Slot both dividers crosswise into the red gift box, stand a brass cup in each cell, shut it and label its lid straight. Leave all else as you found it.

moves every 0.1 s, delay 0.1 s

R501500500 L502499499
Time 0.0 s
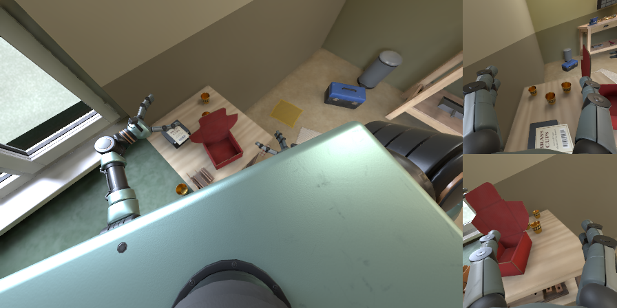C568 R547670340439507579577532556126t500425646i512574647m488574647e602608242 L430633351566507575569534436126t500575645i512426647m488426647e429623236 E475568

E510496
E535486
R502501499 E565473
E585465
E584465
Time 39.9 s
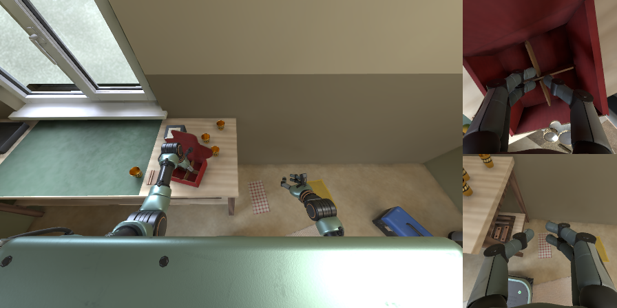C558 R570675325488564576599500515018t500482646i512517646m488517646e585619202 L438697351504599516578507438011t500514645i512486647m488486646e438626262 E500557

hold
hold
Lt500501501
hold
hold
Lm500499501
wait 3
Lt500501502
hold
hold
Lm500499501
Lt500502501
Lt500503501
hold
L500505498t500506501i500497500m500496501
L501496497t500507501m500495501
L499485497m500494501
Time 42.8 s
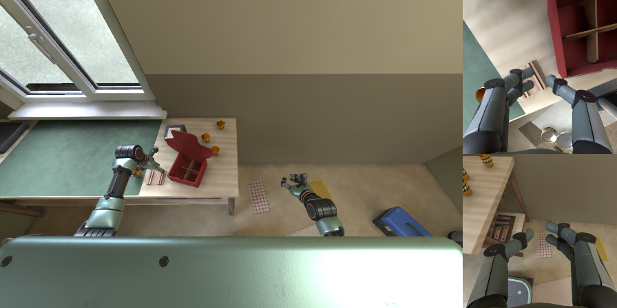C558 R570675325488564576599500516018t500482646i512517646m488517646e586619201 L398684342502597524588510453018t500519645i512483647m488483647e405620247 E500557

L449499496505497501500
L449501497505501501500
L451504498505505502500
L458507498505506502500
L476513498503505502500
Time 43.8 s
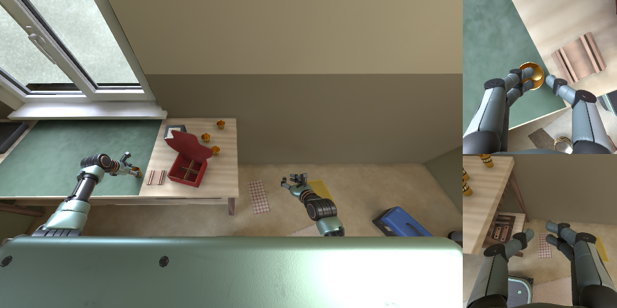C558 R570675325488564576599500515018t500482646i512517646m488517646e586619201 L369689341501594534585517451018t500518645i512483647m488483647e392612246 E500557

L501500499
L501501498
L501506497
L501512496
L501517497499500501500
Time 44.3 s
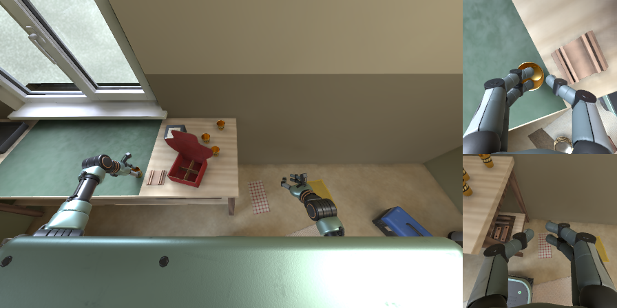C558 R570675325488564576599500515018t500482646i512517646m488517646e586619202 L369692341501594534585517451018t500518645i512483647m488483647e393613247 E500557

L501519498
L501516498
L501510498
hold
L501500498
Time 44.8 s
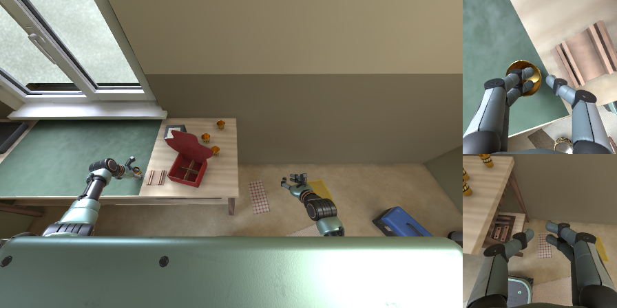C558 R570675325488564576599500515018t500482646i512517646m488517646e586619201 L369699341500594533585517450018t500518645i512483647m488483647e397614251 E500557

Lt500498500i500503500m500502500
Lt500495500i500506500m500505500
Lm500505500
Lt500495500i500506500m500505500
Lt500495500i500506500m500505500
Lt500495500i500506500m500505500
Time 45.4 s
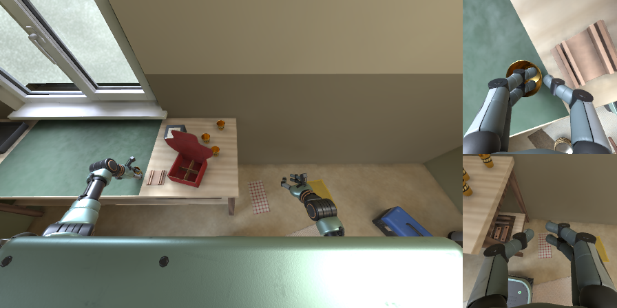C558 R570675325488564576599500515018t500482646i512517646m488517646e586619201 L369699341500594533585517450007t500513645i512489647m488488647e397614251 E500557

Lt500495500i500504499m500506500
Lt500494497i500506497m500505498
Lt500485492i500513493m500512494
Lt500477486i500519490m500518490
Lt500476486i500519490m500519490
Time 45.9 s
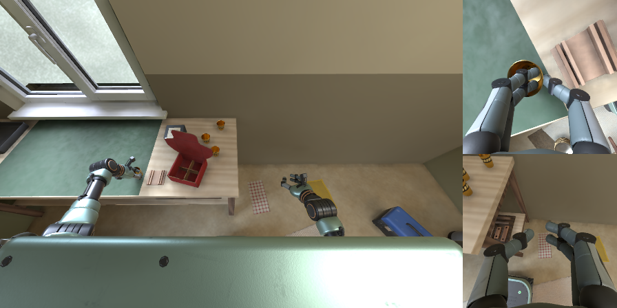C558 R570675325488564576599500515018t500482646i512517646m488517646e586619201 L369699341500594533585517450001t500510645i512492646m488491647e397614251 E500557

L501496498i500519491
L501491498
L500483499
L500475498i500520490
L501476498
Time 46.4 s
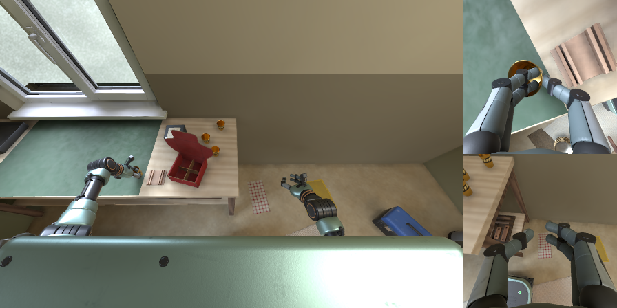C558 R570675325488564576599500515018t500482646i512517646m488517646e586619201 L369694341500594533585517450000t500509644i512492647m488492646e394613247 E500557

L501483498
L501491498
hold
hold
L510495502501505500500
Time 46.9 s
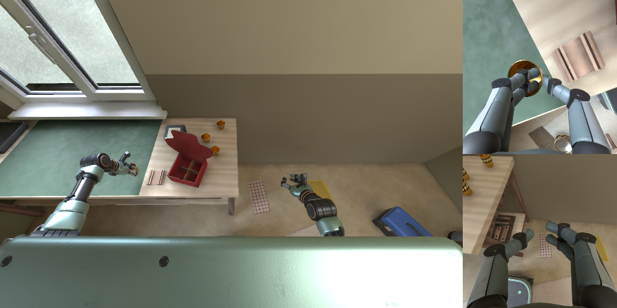C558 R570675325488564576599500515018t500482646i512517646m488517646e586619201 L369688341500594533585517450000t500509644i512492647m488492646e391612246 E500557

L520490505501511500500
L532487508501515500500
L541485511501517501500
L546486511501515501500
L548488511501512501500
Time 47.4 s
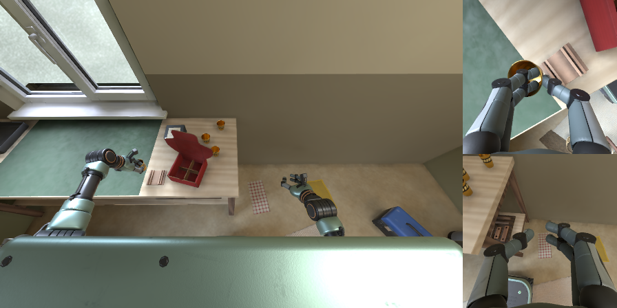C558 R570675325488564576599500515018t500482646i512517646m488517646e586619201 L384682346507594533571519432000t500509644i512492647m488492646e396615247 E500557

L548490510501511500500
L548491510501510500500
L547492509500508500500
L548493509500506500500
L549494508501506500500
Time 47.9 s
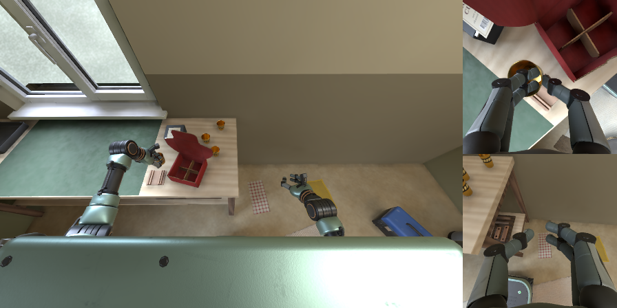C558 R570675325488564576599500515018t500482646i512517646m488517646e586619201 L407678351513594532558519421000t500509644i512492647m488492646e407621251 E500557

L549494507501506500500
L546496507500505500500
L540500506500504500500
L525508504
L510514500
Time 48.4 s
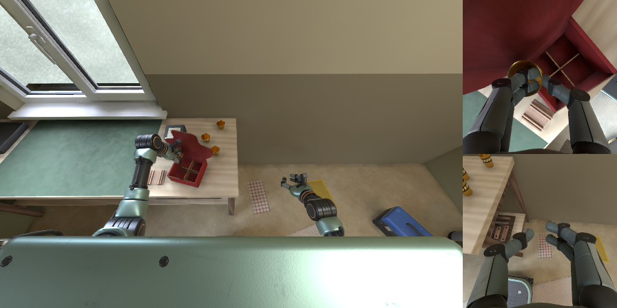C558 R570675325488564576599500515018t500482646i512517646m488517646e586619201 L433676357516594532550520416000t500509644i512492647m488492646e427626257 E500557

L502510498
L500504498
hold
hold
L501504498501501501500
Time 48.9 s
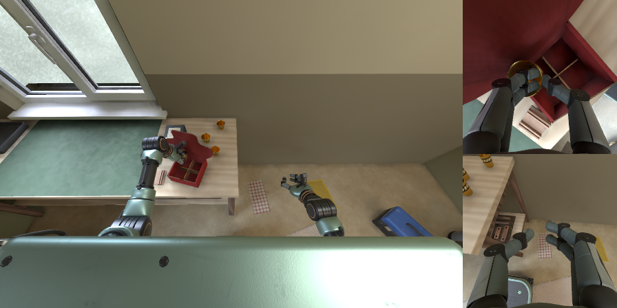C558 R570675325488564576599500515018t500482646i512517646m488517646e586619201 L434680357516594532550520416000t500509644i512492647m488492646e428626257 E500557

L500511497502501502500
L499519496503500502500
L500524496504500501500
L501526497
L501526498
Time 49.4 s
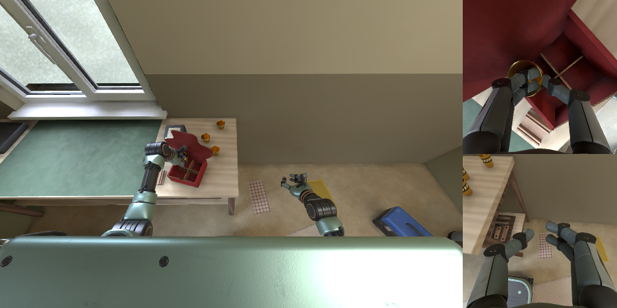C558 R570675325488564576599500515018t500482646i512517646m488517646e586619201 L434689356514592535549525416000t500509644i512492647m488492646e430627254 E500557

L500522499
L500516499
L501509499
L501505498t500483491i500515493m500515493
Lt500494498i500505498m500505498
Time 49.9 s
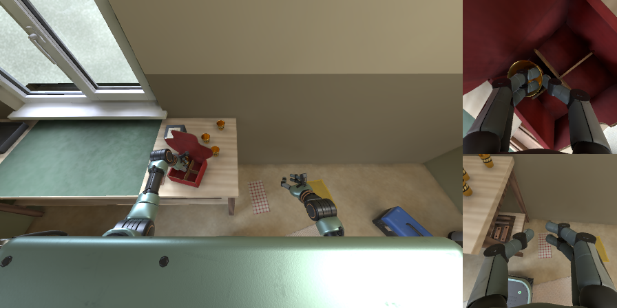C558 R570675325488564576599500515018t500482646i512517646m488517646e586619201 L434698356514592536549525416000t500509644i512492647m488492646e431627255 E500557

Lt500501500i500499500m500499500
L501500499t500502500i500498500m500498500
Lt500503500i500497500m500497500
Lt500503500i500497500m500497500
hold
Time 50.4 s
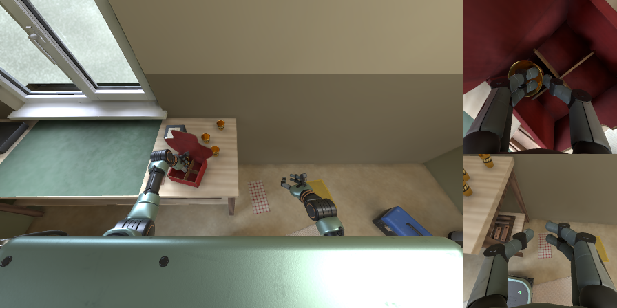C558 R570675325488564576599500515018t500482646i512517646m488517646e586619201 L433698356514592536549525416006t500512645i512489647m488489647e431627255 E500557

hold
Li500498500m500498500
Lt500501500
hold
hold
hold
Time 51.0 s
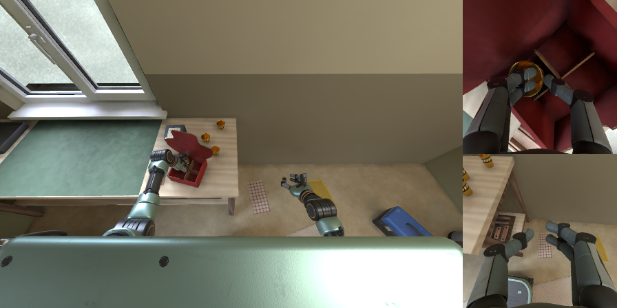C558 R570675325488564576599500515018t500482646i512517646m488517646e586619201 L433698356514592536549525416012t500515645i512486647m488486647e431627255 E500557

L501495498
L501489498
L500481499
L501475499t500503501i500497500m500498500
L501473498
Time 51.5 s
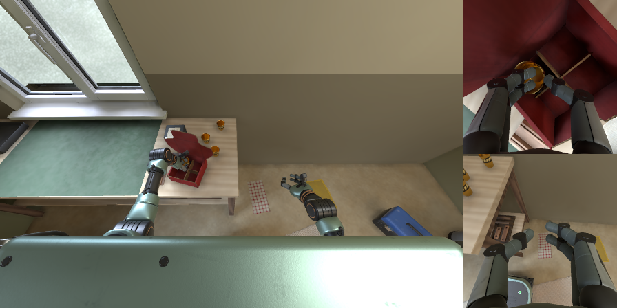C558 R570675325488564576599500515018t500482646i512517646m488517646e586619201 L433694356514592536549525416012t500515645i512486647m488486647e430627254 E500557

L501476498m500498500
L501484499t500501500
hold
hold
hold
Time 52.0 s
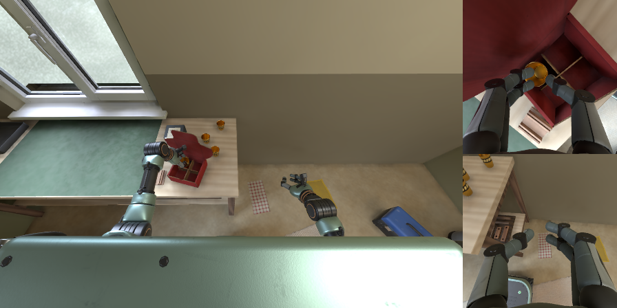C558 R570675325488564576599500515018t500482646i512517646m488517646e586619201 L433684356514592536549525416017t500518646i512483647m488483647e429627253 E500557

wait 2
B500500502
B500499508
B499499518
B499498528
B500497537
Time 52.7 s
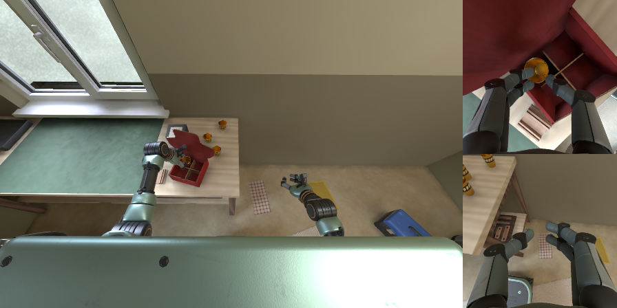C558 R570675324488564576599500516018t500482646i512517646m488517646e586619201 L433684355514592536549525416017t500518646i512483647m488483647e428627251 E500557

B500497546
B500497553
B500496561
B500495566
B499494572
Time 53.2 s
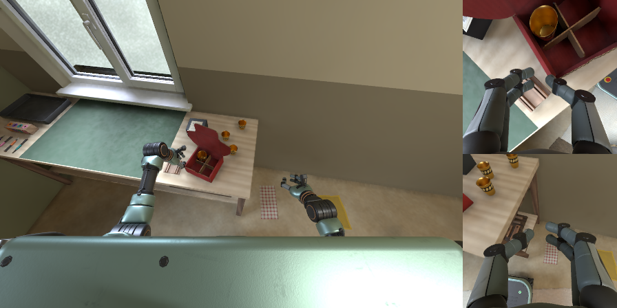C558 R570675323488564576599500515018t500482646i512517646m488517646e587619201 L433684354514592536549525416017t500518646i512483647m488483647e428627249 E500557

B498494575
B498494578
B498494580
B497494582
B498494581
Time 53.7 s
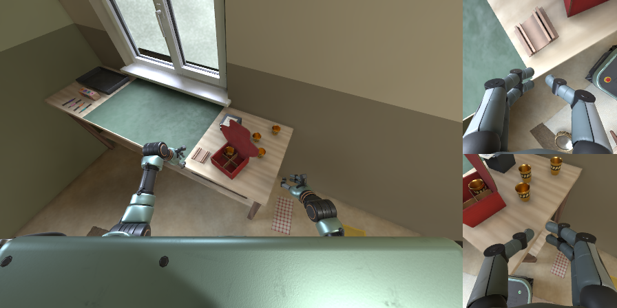C558 R568675323488564576599500515018t500482646i512517646m488517646e584619201 L432684354514592535549525416017t500518646i512483647m488483647e425627247 E500557

B498494578
B496494579
B496495576
B499495569
R496500501 B500494564
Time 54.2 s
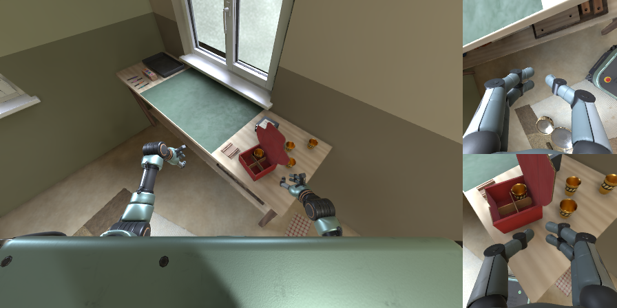C558 R567675325488564576599500515018t500482646i512517646m488517646e580620205 L430684357514592536549525416017t500518646i512483647m488483647e423627253 E500557

B499495557
B499496549
B499497541
B500497532
B500498523
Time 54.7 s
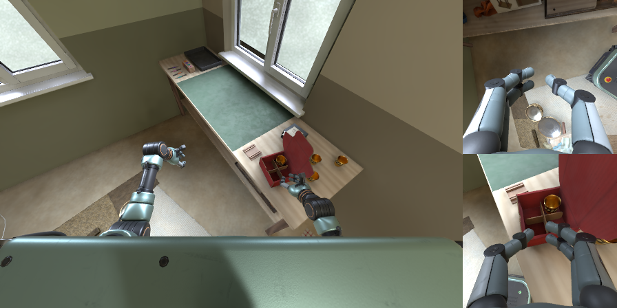C558 R567675326488564576599500515018t500482646i512517646m488517646e581620204 L431684357514592536549525416017t500518646i512483647m488483647e424627255 E500557

B500499514
hold
hold
hold
hold
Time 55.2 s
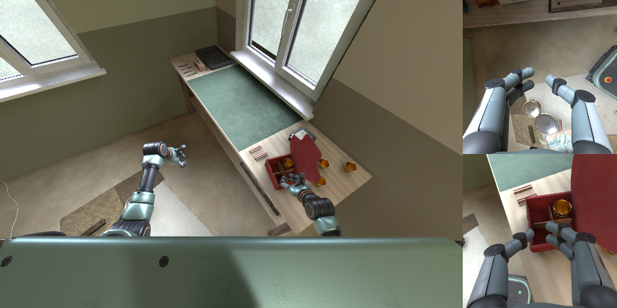C558 R567675326488564576599500515018t500482646i512517646m488517646e581620203 L431684357514592536549525416017t500518646i512483647m488483647e425627255 E500557

R501500498500499499500
R509501492499494495500
R517501485498488492500
R525500480498482489500
R529500477498477488500
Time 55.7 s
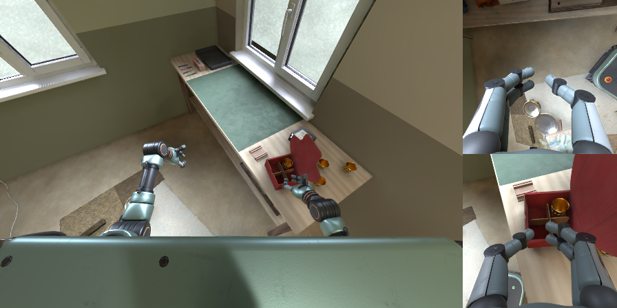C558 R573675321484567573596492528018t500482646i512517646m488517646e597613202 L431684357514592536549525416017t500518646i512483647m488483647e425627255 E500557

R529500478499475489500
R528499480499475490500
R526498482499477491500
R523497485499478491500
R520498488499480492500
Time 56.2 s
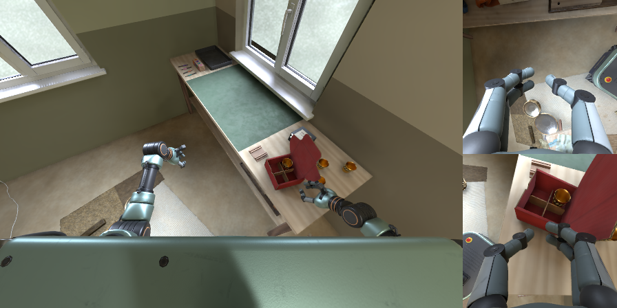C558 R588675311468573560571477566018t500482646i512517646m488517646e625587211 L431684357514592536549525416017t500518646i512483647m488483647e424627255 E500557

R518498490499482493500
R519499493499481493500
R521500496499478492500
R524500501499475491500
R526501505499473489500
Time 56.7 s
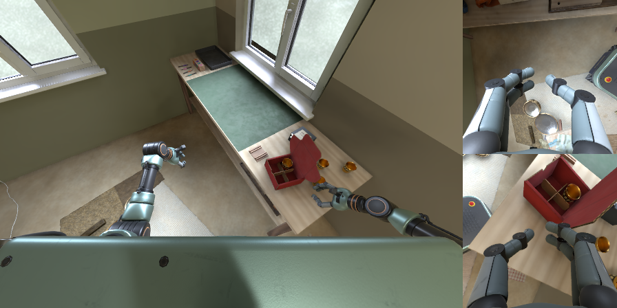C558 R598675307459579546542471586018t500482646i512517646m488517646e632576220 L431684357514592536549525416017t500518646i512483647m488483647e424627255 E500557

R527503510499472489500
R527505515498473488500
R525506518498473488500
R523506520499474489500
R522508522499472488500
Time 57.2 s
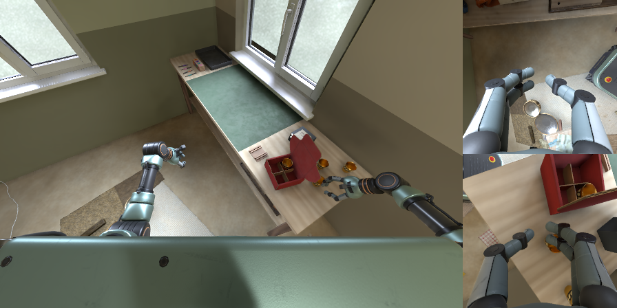C558 R613678315459588523488470595018t500482646i512517646m488517646e626592228 L431684357514592536549525416017t500518646i512483647m488483647e424627255 E500557

R521510522498471487500
R516512521498471487500
R512514518499473488500
R506517511499481491500
R502518503500492495500
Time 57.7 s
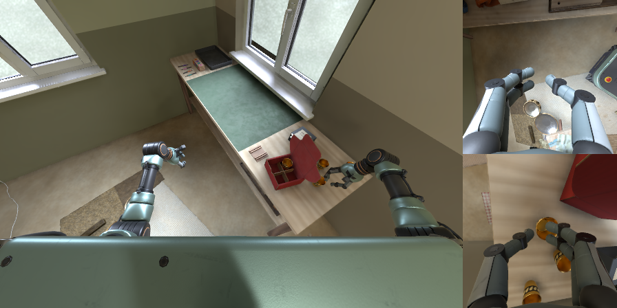C558 R625685327473596501433481572018t500482646i512517646m488517646e610608254 L431684356514592536549525416017t500518646i512483647m488483647e424627254 E500557

R500511498500498498500
hold
R499500498
hold
hold
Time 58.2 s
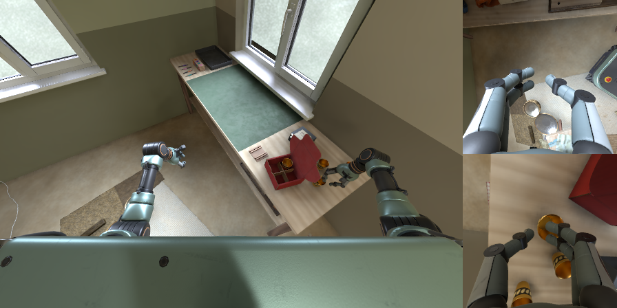C558 R625689327475597499430483569018t500482646i512517646m488517646e608609256 L431684357514592536549525416017t500518646i512483647m488483647e424627255 E500557

hold
R498499498
R497499498
hold
hold
hold
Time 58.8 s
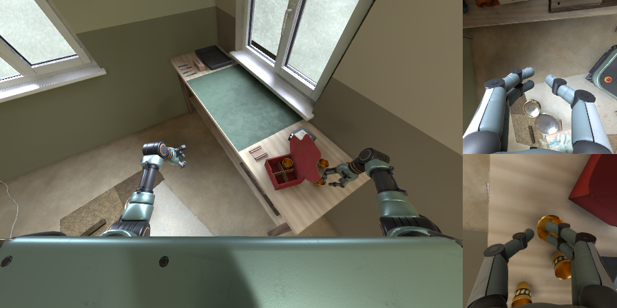C558 R625689327476597499430483570018t500482646i512517646m488517646e608610256 L431684357514592536549525416017t500518646i512483647m488483647e424627255 E500557

R499504500501500500500
R499510501
R499516500
R499519500
R498515499
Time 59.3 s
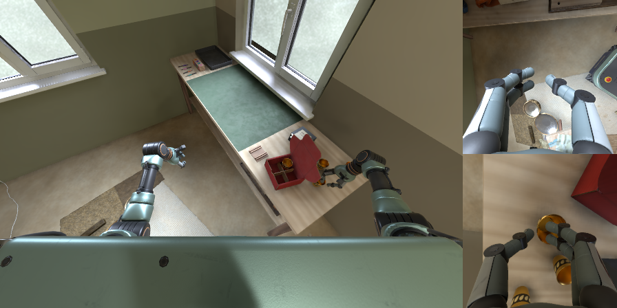C558 R625696328475597500430482569018t500482646i512517646m488517646e605610260 L431684357514592536549525416017t500518646i512483647m488483647e424627255 E500557

R498510498
R498505497
hold
hold
Rt500504500i500496500m500496500
Rt500505500
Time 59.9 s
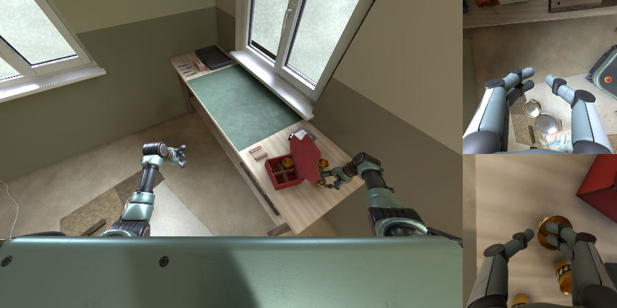C558 R625699329475597500430482569017t500482646i512517646m488517646e604611262 L431684357514592536549525416017t500518646i512483647m488483647e424627255 E500557

Rt500505500i500495500m500495500
Rt500505500i500495500m500495500
Rt500505500i500495500m500495500
Rt500505500i500495500m500495500
Rt500501500i500499500m500495500
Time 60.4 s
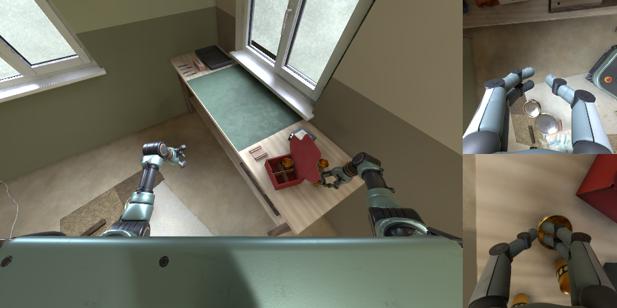C558 R625699329475597500430482569005t500489646i512511647m488511647e604611262 L431684357514592536549525416017t500518646i512483647m488483647e424627255 E500557

Rt500509496i500494497m500493497
Rt500518490i500487493m500487493
Rt500525485i500481490m500482490
R499498498i500482492
R499494498m500481491
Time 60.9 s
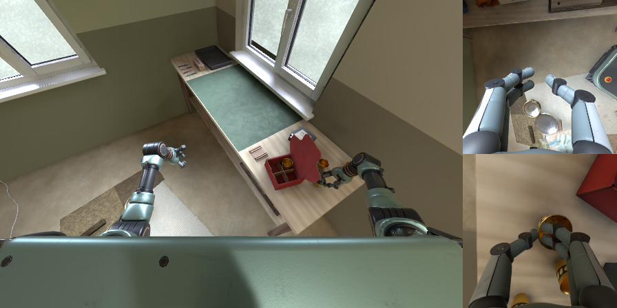C558 R625699328475597500430482569001t500491645i512509646m488509646e604611262 L431684357514592536549525416017t500518646i512483647m488483647e424627255 E500557

R499488498t500523487
R499480498
R499475497
R499477498
R498485498
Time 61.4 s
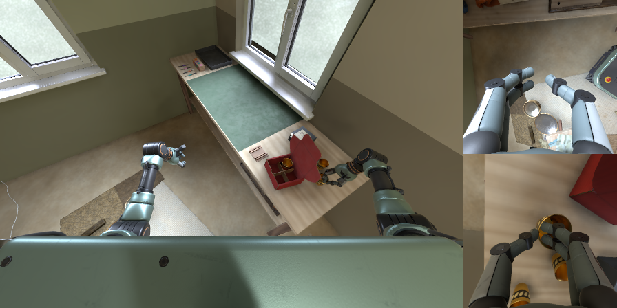C558 R625689329476597500430483569001t500492644i512509646m488510646e608610257 L431684357514592536549525416017t500518646i512483647m488483647e424627255 E500557

R498492498
hold
hold
R499499498
R499499497
R497497492500496500500
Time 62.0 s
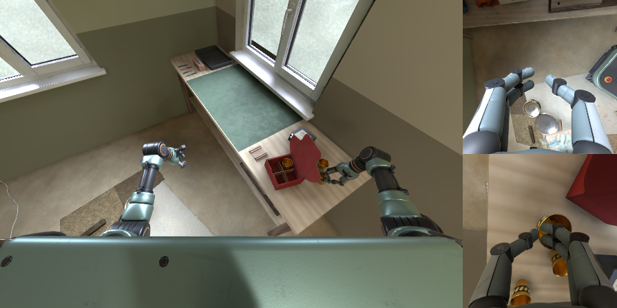C558 R625687328475597500430482569001t500492644i512509646m488510646e609609256 L431684357514592536549525416017t500518646i512483647m488483647e424627255 E500557

R495495484500491500500
R491493471500483500500
R488490461500477500500
R484488458500472501500
R482488463500470501500
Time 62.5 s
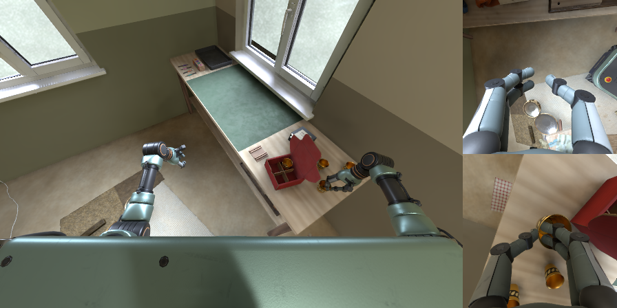C558 R620684315477597492413483546001t500492644i512509646m488510646e613608245 L431684357514592536549525416017t500518646i512483647m488483647e424627255 E500557

R478488473499468501500
R474488483498468502500
R470489491499469502500
R467492494499474501500
R463498492499485501500
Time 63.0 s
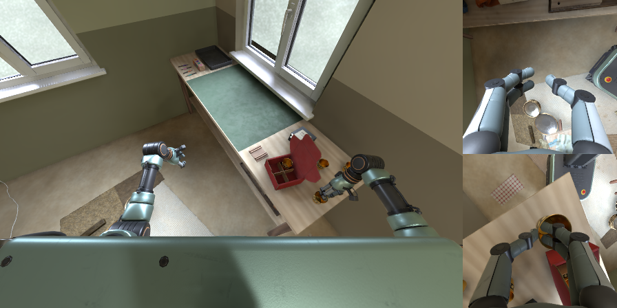C558 R605678304484596478403481486001t500492644i512509646m488510646e612610236 L431684357514592536549525416017t500518646i512483647m488483647e424627255 E500557

R459505489t500522488m500480490
R459508492500499501500
R462508501500498501500
R468503519499489501500
R474498534499480501500
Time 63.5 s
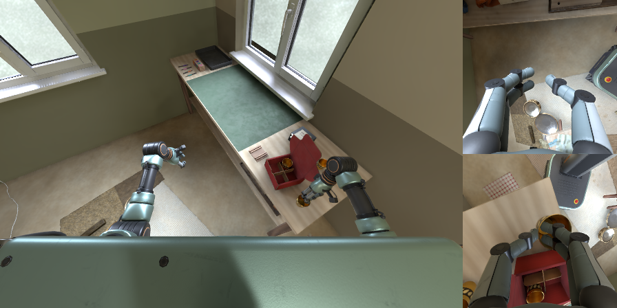C558 R586680305485596475405479475001t500491645i512509646m488509646e595622239 L431684357514592536549525416017t500518646i512483647m488483647e424627255 E500557

R477494544499474501500 L499501500
R479493546499472501500
R478492547500470501500
R479492545500470501500
R480493545500471501500
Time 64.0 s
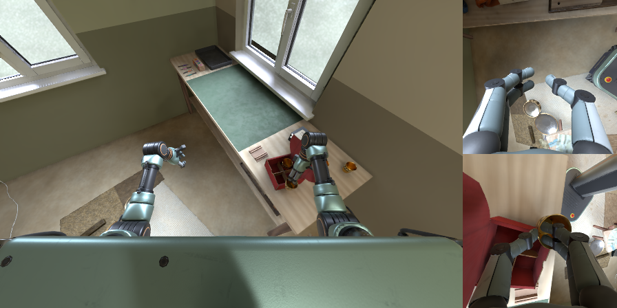C558 R574677330497595469431475431001t500491645i512509646m488509646e571623267 L431684357514592536549525416017t500518646i512483647m488483647e424627255 E500557

R482497539501475500500
R489506524501484500500
R496513508501493500500
R499510500
hold
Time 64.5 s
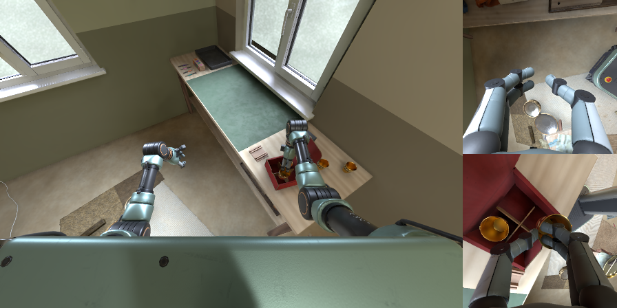C558 R570680342505595469451475416001t500491644i512509646m488509646e563618279 L431684356514592536549525416017t500518646i512483647m488483647e425627255 E500557

hold
hold
hold
hold
R500505498500500499500
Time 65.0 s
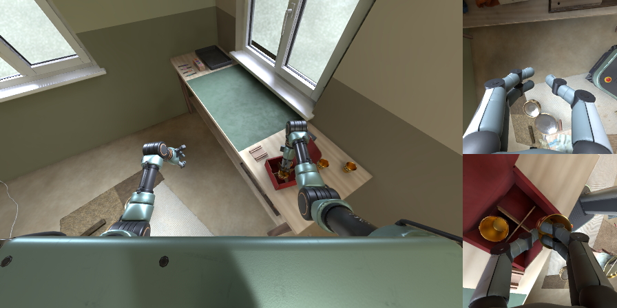C558 R570680342505595470451476416001t500491644i512509646m488509646e563618278 L431684356514592536549525416017t500518646i512483647m488483647e425627255 E500557

R500511499
R499519499
R499523499500499499500
R499526498
R499525499500500500500
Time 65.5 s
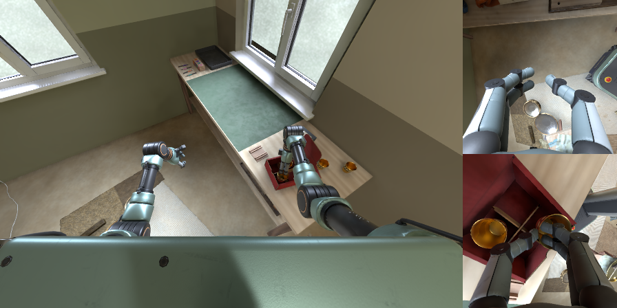C558 R570690342506595469452476416001t500491644i512509646m488509646e562617281 L431684357514592536549525416017t500518646i512483647m488483647e425627255 E500557

R499521498
R499515498
R499509497
R499504498t500516492i500487494m500484492
Rt500506498i500495498m500494498
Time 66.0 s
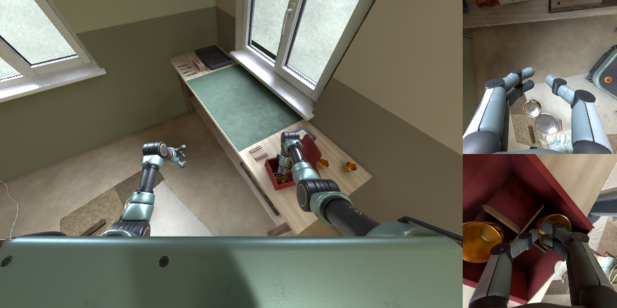C558 R570698342506595469451475416001t500491645i512509646m488509646e562614284 L431684356514592536549525416017t500518646i512483647m488483647e425627255 E500557

Rt500499500i500501500m500501500
Rt500498500i500502500m500502500
Rt500497500i500503500m500503500
Ri500503500m500503500
hold
hold
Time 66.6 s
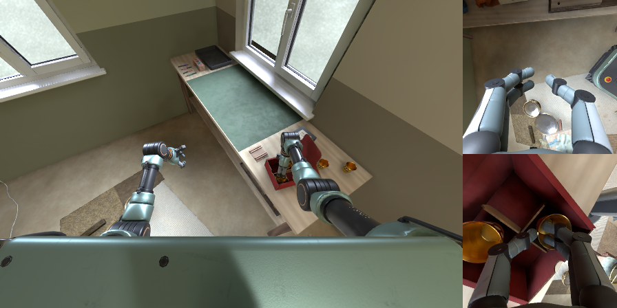C558 R570698342506595469451476416009t500487645i512513646m488514647e562614284 L431684357514592536549525416017t500518646i512483647m488483647e425627255 E500557

Rt500498500i500501500
Ri500501500
Rt500498500i500501500
hold
Rt500499500
R499498498
R499492498
R499485498
R499473497
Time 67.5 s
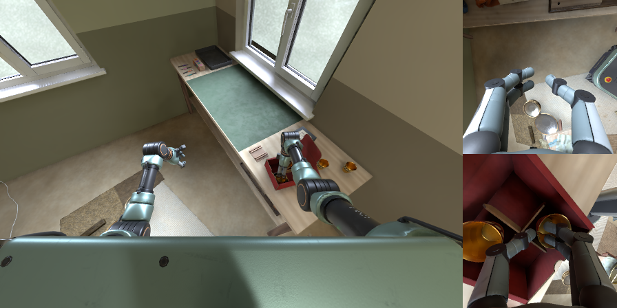C558 R570697342506595469451476416012t500485645i512514646m488514647e562615284 L431684356514592536549525416017t500518646i512483647m488483647e425627255 E500557

R500465495500502499500t500497500i500503500m500503500
R505471487502512497500
R510483476504524494500
R513493469506531493500
R514497467506533493500
